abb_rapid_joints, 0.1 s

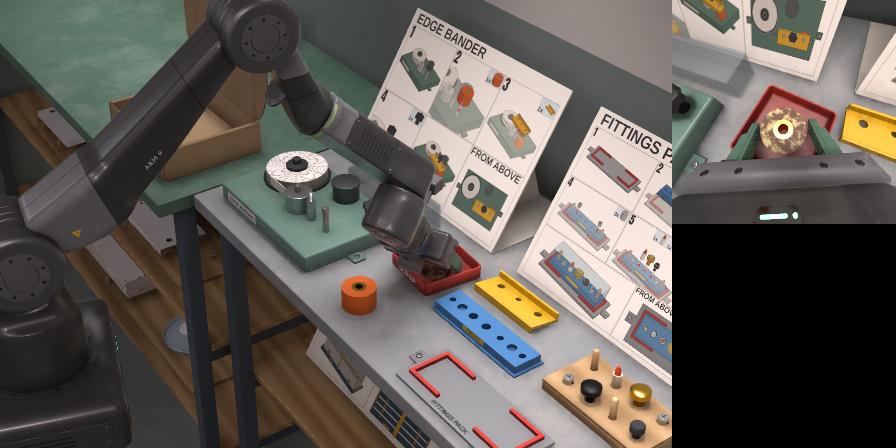R joints -6 60 74 65 25 -93, 704 128 22, 49 44 -75, 68 -73 1, 68. Torso joints 478. Base. Camera 149 -1275 1095, 22 80 -55, 96 -28 -2
MoveAbsJ [-6.1,59.7,73.6,65.1,25.4,-92.6], vmax, fine, tool0;
g_MoveTo 68.1;
Set_torso [477.8];
Set_base [0.0,0.0,0.0];

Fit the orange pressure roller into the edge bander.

MoveAbsJ [-6.0,58.8,74.2,64.4,25.6,-92.0], vmax, fine, tool0;
Set_base [-0.1,0.1,0.0];
